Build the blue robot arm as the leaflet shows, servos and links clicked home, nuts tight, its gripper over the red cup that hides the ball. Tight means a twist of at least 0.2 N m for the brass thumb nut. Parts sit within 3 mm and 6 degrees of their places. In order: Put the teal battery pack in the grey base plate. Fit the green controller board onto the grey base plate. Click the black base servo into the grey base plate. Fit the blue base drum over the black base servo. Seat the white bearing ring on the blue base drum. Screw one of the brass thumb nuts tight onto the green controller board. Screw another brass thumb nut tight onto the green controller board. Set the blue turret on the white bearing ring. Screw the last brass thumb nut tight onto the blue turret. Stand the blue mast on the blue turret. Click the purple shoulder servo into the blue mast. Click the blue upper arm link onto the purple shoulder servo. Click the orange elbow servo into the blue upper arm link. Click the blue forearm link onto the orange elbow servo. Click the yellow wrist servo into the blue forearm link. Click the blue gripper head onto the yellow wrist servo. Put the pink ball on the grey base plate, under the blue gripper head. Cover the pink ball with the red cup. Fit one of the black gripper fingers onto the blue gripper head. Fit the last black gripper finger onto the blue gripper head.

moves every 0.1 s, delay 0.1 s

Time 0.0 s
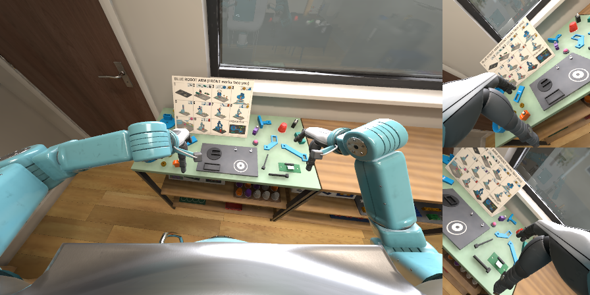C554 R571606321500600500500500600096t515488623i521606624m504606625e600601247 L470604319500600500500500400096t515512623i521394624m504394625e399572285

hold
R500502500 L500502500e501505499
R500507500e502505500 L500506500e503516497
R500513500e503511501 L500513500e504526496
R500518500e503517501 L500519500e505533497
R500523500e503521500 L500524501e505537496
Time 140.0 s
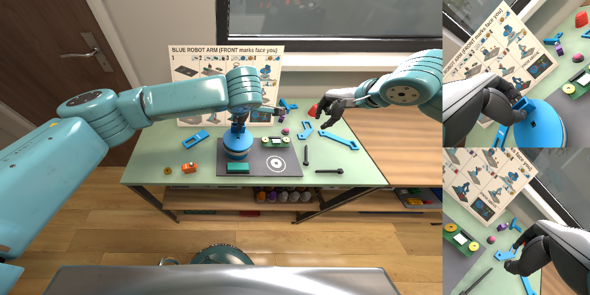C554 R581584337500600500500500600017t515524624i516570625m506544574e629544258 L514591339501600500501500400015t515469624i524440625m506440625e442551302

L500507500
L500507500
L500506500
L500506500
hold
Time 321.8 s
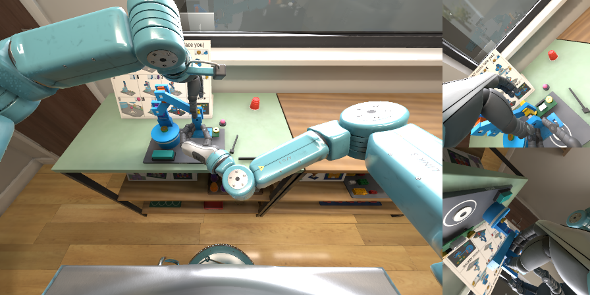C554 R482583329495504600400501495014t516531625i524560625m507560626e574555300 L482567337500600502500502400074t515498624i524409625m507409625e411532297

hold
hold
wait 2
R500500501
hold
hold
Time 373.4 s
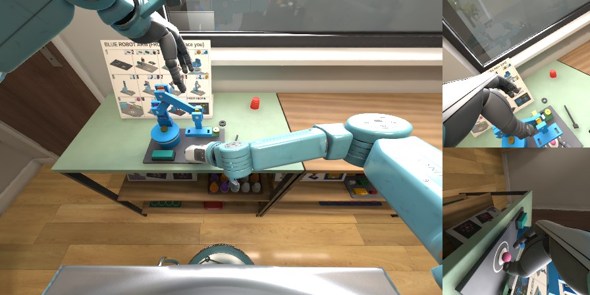C554 R483604323499571571400500499030t515516625i515578626m507544568e578558299 L478547337525597501502500400075t515498624i524408626m506409626e401530292

R513450488502501501500t500489500m500500506 L500496500
R522448495502501502500 L501497500
R534456505503502503500 L501497500
R544468516504503504500 L500497500
R548488527505505504500 L500497500
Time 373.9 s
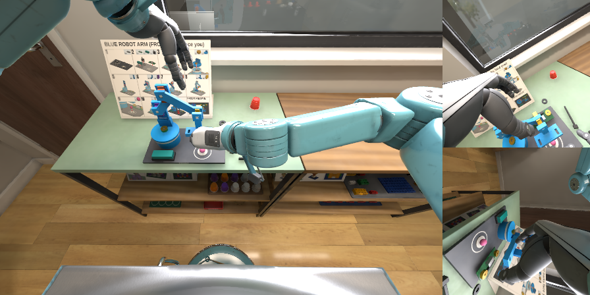C554 R497581323498567574400495502046t515505625i515588626m507544574e594545296 L478545337525597501502500400075t515498624i524408626m506409626e402529292

R546504536505507503500e540503475 L500497500
R539511544505510501500e525505483 L500497500
R532509551506512499500e510505492 L500496500
R525506555506513498500e499504500 L499497500
R521501558506514497500 L499497500
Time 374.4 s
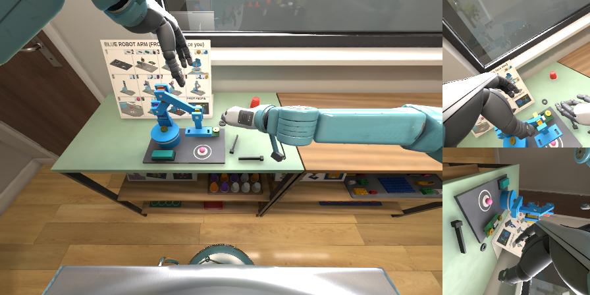C554 R517584347511559580402492519046t515505625i515588626m507544574e605547288 L478543337525597501502500400075t515498624i524408626m506409626e402528292

R518496558505514497500 L500497500
R517491559505515496500 L500497501
R517486558504515496500 L500497500
R519485557504515496500e475490515 L500497500
R523491556503516497500e474492514 L500497500
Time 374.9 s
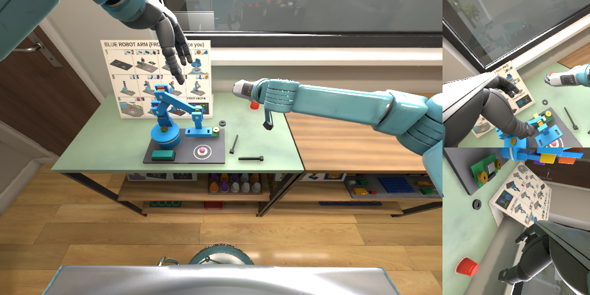C554 R528579378536552578410497544046t515505625i515588626m507544574e595545295 L478542337525597501502500400075t515498624i524408626m506409626e402527293

R525502553501516497500 L500497500
R523522544500513498500 L500497500
R519540534499510498500 L500496500
R513551520 L500497500
R505551509500502499500 L500497500
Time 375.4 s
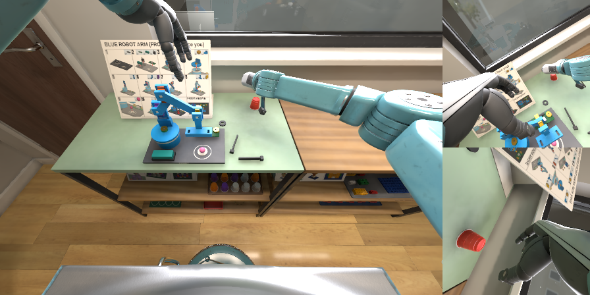C554 R540592398554550568422500562046t515505625i515588626m507544574e581551299 L478540337525597501502500400075t515498624i524408626m506409626e403526292

R500537502500501500500
R499520500
R499508500e498501500 L500499500
hold
hold
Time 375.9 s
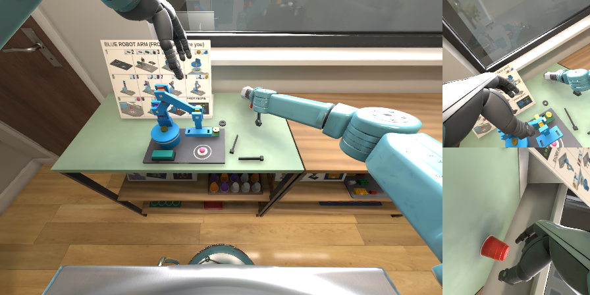C554 R540603399554550567422500563046t515505625i515588626m507544574e578557299 L478539337525597501502500400075t515498624i524408626m506409626e403526293

R500500499
hold
hold
R501505502t500502500i500498500
R502510503501499500500t500504500i500496500
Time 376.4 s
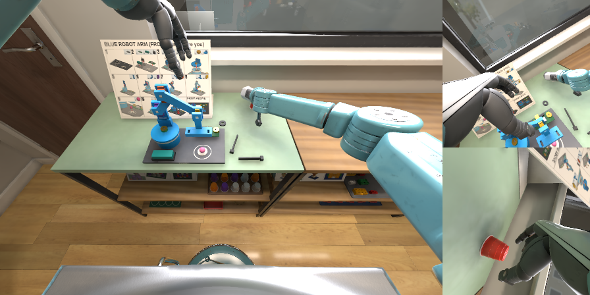C554 R540603399554550567422500563046t515505625i515588626m507544574e578557299 L478539337525597501502500400075t515498624i524408626m506409626e403526293

R501514502
R500514500t500504500i500496500
R500512500t500503500i500496500
R500509500t500503500i500496500
Rt500503500i500496500
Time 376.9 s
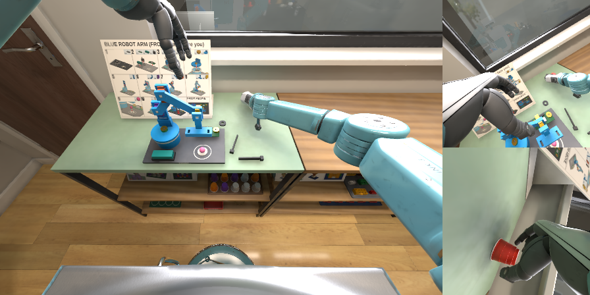C554 R541610399554550568422500562037t515510625i515582626m507544574e576561298 L478539337525597501502500400075t515498624i524408626m506409626e403526293

Rt500503500i500495500
Rt500503500i500495500
Rt500504500i500495500
Rt500504500i500494500
Rt500504500i500494500
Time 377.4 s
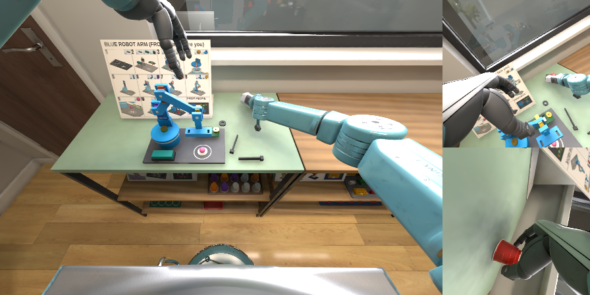C554 R540610399554550568421500562028t515515625i515574626m507544574e576561298 L478539337525597501502500400075t515498624i524408626m506409626e403526293

Rt500504500i500494500
Rt500505500i500494500
Rt500505500i500494500
Rt500501499i500497499
Rt500505499i500494498m500500499
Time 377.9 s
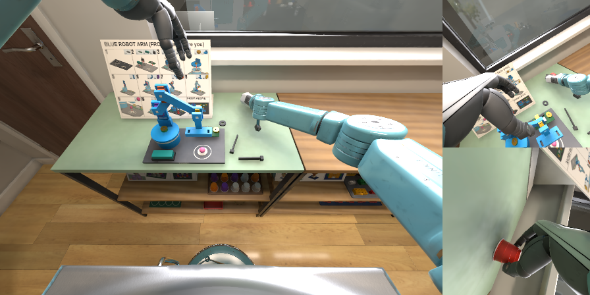C554 R540610399554550568422500562022t515519625i515568626m507544574e576561298 L478539337525597501502500400075t515498624i524408626m506409626e403526293

R500496500t501508499i501493498m500500497 L498501500500499501500
R500490500i501493498 L495503500500498501500
R500483500t501509499m500500497 L490505500500497502500
R499480499t500508499i501493499m500500497 L486507500500496503500
R492479495500498500500m500500497 L482508500500494504500e491498494
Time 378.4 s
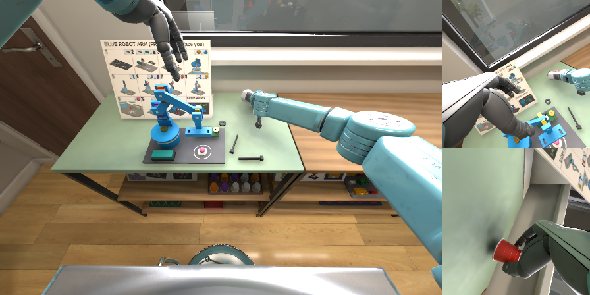C554 R540604399554550568421500562020t515520624i516566625m507544570e578558298 L474541337523597502506501400075t515498624i524408626m506409626e401526292

R486482491501496500500i501492499m500500497 L481508500499494505500
R490488493m500500497 L487505500
R496496497m500500497 L495502500500499501500
hold
Rm500500497 L500500500
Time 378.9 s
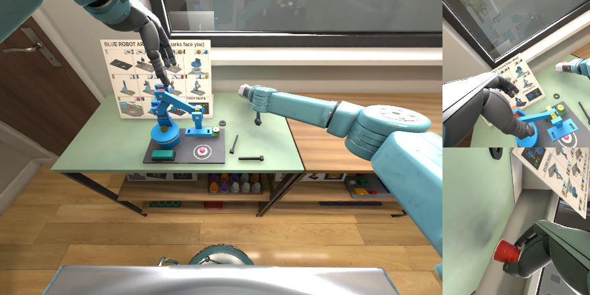C554 R536599397551549571419499559020t515520624i516566626m507544565e580556298 L468543337518598503511501401075t515498624i524408626m506409626e398526290

hold
B495494500
B487482500
R502499499500500500500 B478470500
R503499498 B470461499
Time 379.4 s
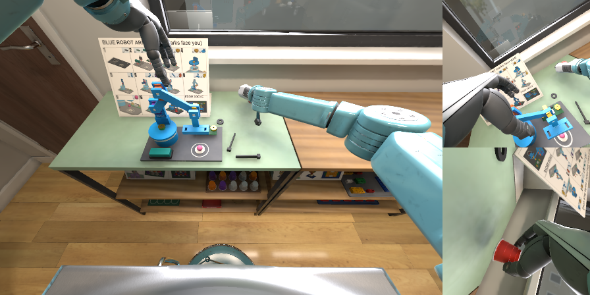C554 R537599397552549570419500559020t515520624i516566626m507544563e580556298 L468543337519598502511500401075t515498624i524408626m506409626e399526289

B466457499
B467456499
B470460500
B475467500
B483478500
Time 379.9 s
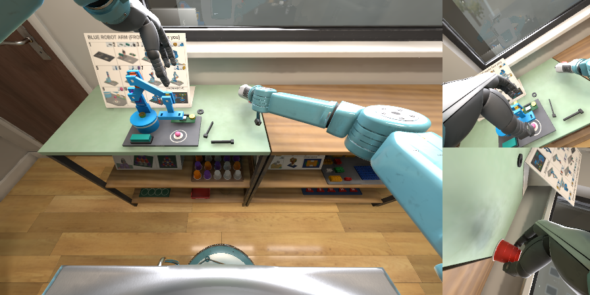C554 R536599397551549571419499559020t515520624i516566626m507544563e579556299 L468543337518598503511501401075t515498624i524408626m506409626e398526290

B492490500
hold
hold
hold
hold
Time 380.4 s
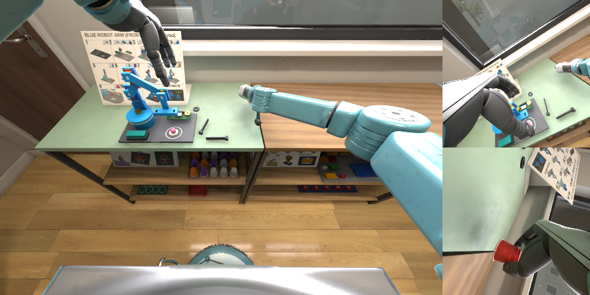C554 R536599397551549571419499559020t515520624i516566626m507544563e580556298 L468543337518598503511501401075t515498624i524408626m506409626e399526290

hold
hold
R487498491501496499500 L494502500500498501500
R473497481501492499500 L488504500500496502500
R464496474501490499500 L484506499499495503500
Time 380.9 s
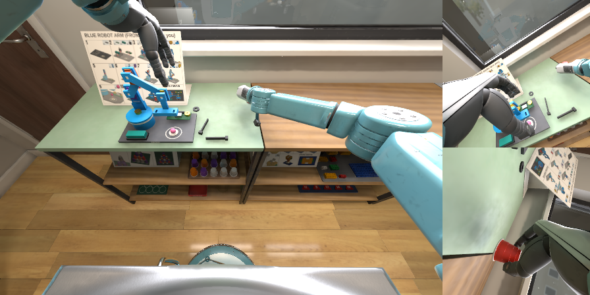C554 R531598393548548574416500554020t515520624i516566626m507544563e581556298 L466544337517599503514501401075t515498624i524408626m506409626e397526289

R460496472501489498500 L483507499499495504500
R455497468501486498500e497499501 L481507499499494504500
R451499465501484498500e495498502 L479507499499493504500
R451501462500484498500 L477507499499493504500
R451504462498483499500 L477507500499493504500
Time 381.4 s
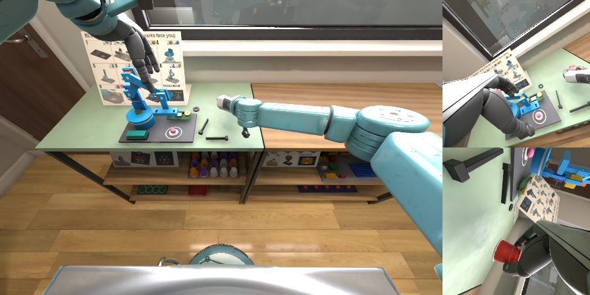C554 R506597376529545584405502532020t515520624i516566626m507544563e579556299 L455548337510599503525500403075t515498624i524408626m506409626e393527286

R452505462497483499500 L476507500499492504500
R452506461497483500500 L476507500499492504500
R452506461498482500500e485500503 L475507500499493503500
R452505462498482501500t501508499i500493498m500501499e482498504 L476508500499494503500
R451501463498483502500 L476508500499494503500
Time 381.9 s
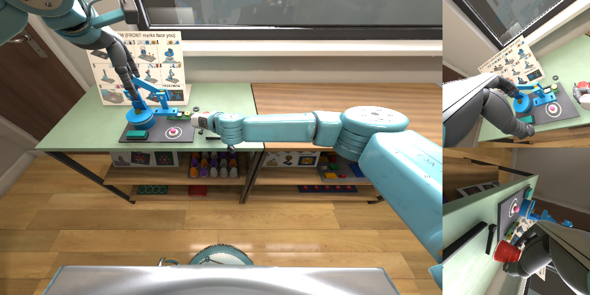C554 R480600355501549587400503500020t515520624i515566626m507544563e572557300 L442551337503600502538501407075t515498624i524408626m506409626e388529282

R451498465498484502500 L477508501499494502500
R452497469499485502500 L475509502499494502500
R455496477499487502500 L475510502499495502500
R466497493499491502500 L475511502500496501500e488502486
R478499510500495501500 L475511502500496500500
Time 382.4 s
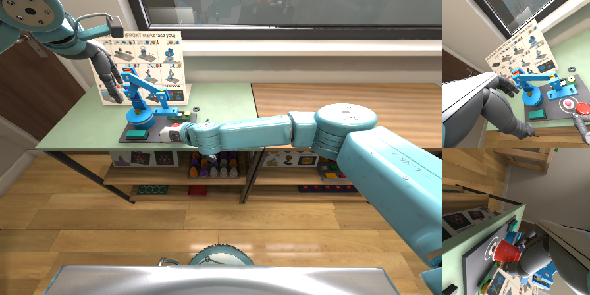C554 R455599342479550584403499476020t515520625i515566625m507545562e558557301 L429557337500600501547500411075t515498624i524408626m506409626e382531276

R487502520 L478510501500497500500
R492503523500499500500 L482510501499498500500
R495503519 L488507501500498500500
R497502513 L492504500
R499501507 L496502500
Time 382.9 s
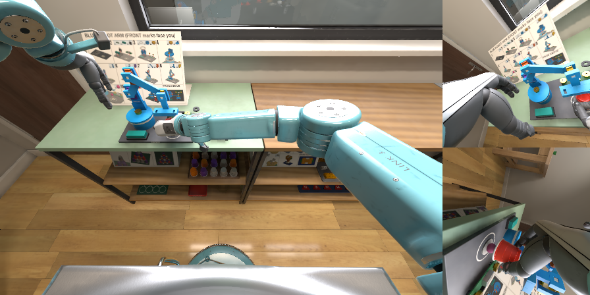C554 R450600352477550583403499474020t515520625i515566625m507545562e551555301 L420561338500600500550500414075t515498624i524408626m506409626e378533271

hold
hold
hold
R499501500501500500500
R499503501e500511498
R499503501501500501500
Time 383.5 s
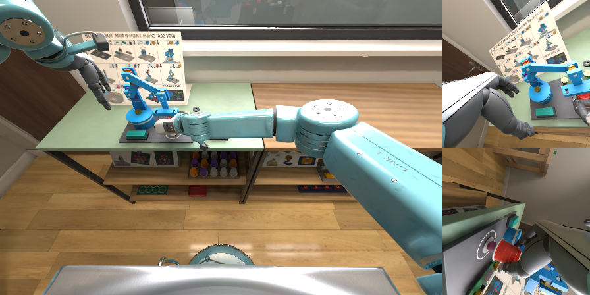C554 R450600352477549584404500474020t515520625i515566625m507545562e551556300 L420561338500600500550500414075t515498624i524408626m506409626e378533271

R500504500
R500503500e500508497
R500505500e500509497
R500506500e500510497
R500508500e499510497
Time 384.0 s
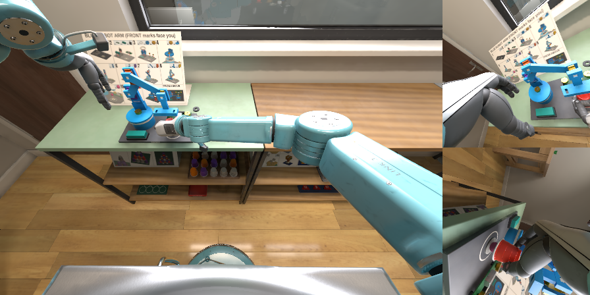C554 R450603352477549584404499474020t515520625i515566625m507545562e551561299 L420561338500600500550500414075t515498624i524408626m506409626e378533271

R500507500e499508497
R500507499e499506497
R500507500e499506498
R500507500
R500505500t499508498
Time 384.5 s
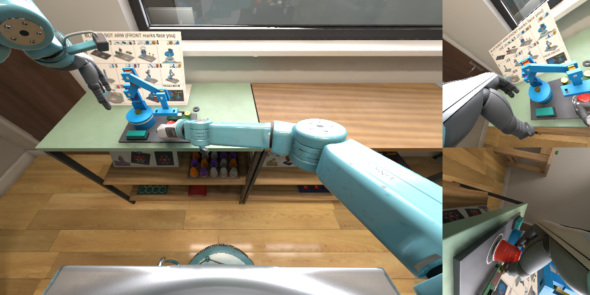C554 R450607352477549584404499474020t515520625i515566625m507545562e551565298 L420561338500600500550500414075t515498624i524408626m506409626e378533271

hold
R500500500
hold
hold
R500501501499500499500
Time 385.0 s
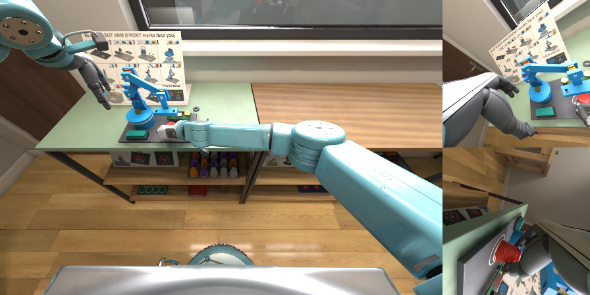C554 R450607352477549584404499474020t514521624i515566626m507545562e551565297 L420561338500600500550500414075t515498624i524408626m506409626e378533271

R499501502
R499501501499499499500e498500500
R500500500e500502499
Re501501500
hold
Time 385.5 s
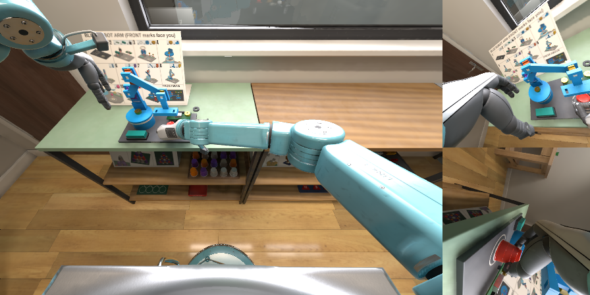C554 R450607353476550583404500473020t514521624i515566626m507545562e550565298 L420561338500600500550500414075t515498624i524408626m506409626e378533271

Rt501505500i501494499
R500500500500501501500t500502500i500498500
Rt500499500i500501500 L499500500
R500501500500500500500i500501500 L497500500
Rt500498500i500502500 L495500500
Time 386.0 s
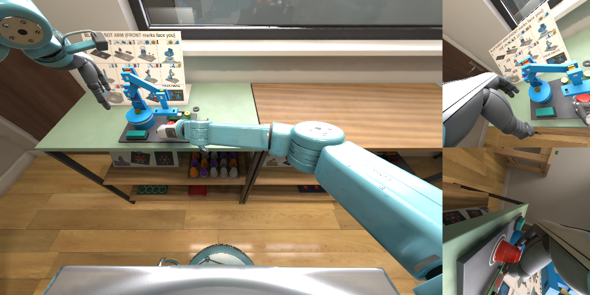C554 R450607353477550583404499474022t514519624i515568626m507545562e550565297 L419561338500600500550500414075t515498624i524408626m506409626e378533270

Rt500498500i500502500 L494500500
R500499499t500495500i500507500m500499502 L494500500
R501497496t501493500i501511500m500499506 L493500500
R503494492t501495500 L493500500
R505491484t501499500i500504499m500500506 L493500500
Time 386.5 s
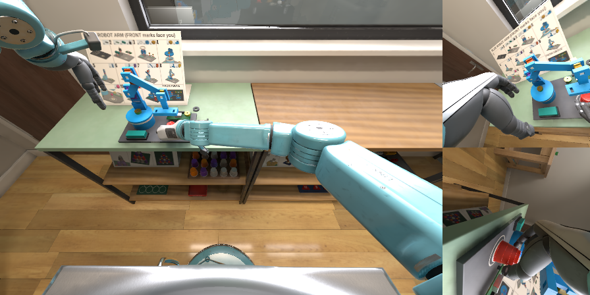C554 R450606351477550583404499473034t515512624i515579626m507544567e552565298 L416561338500600500550500414075t515498624i524408626m506409626e376534268

R507488478499501501500t501502500m499500506 L492500501
R511489477496505503500m499500505 L492500501
R516491481492510507500t500501500 L492500500
R520496488489516511500m500500502e517523489 L493500500
R523500496486520514500e514526485 L493500500
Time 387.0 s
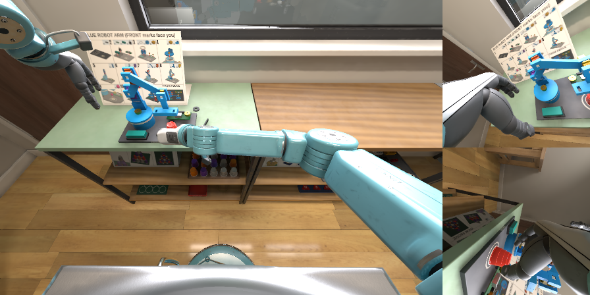C554 R458602341483557580402488487032t515514624i515579625m506544574e561572295 L412561338500600500550500414075t515498624i524408626m506409626e375534266

R524502501484521515500e511527483 L494500500
R525502502483522515500e510526483 L494500500
R526502503483522515500 L494500500
R527501504483522514500 L493500500
R529500504482521513500 L493500500
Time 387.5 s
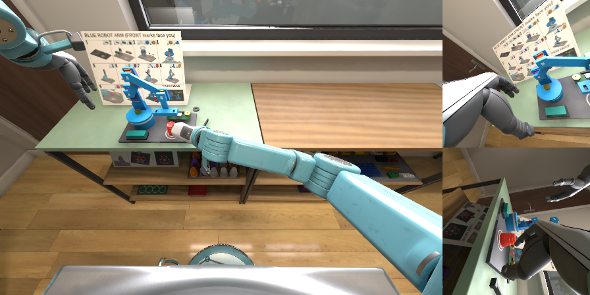C554 R472603341494577564412465533032t515514624i515579625m506544574e566585287 L408561338500600500550500414075t515498624i524408626m506409626e374534264

R530500504481521513500 L493500500
R530500505481521512500 L493500500
R530500505481521512500 L493500500
R529500506481521512500 L493500500
R529500507481521513500e506504496 L493500500
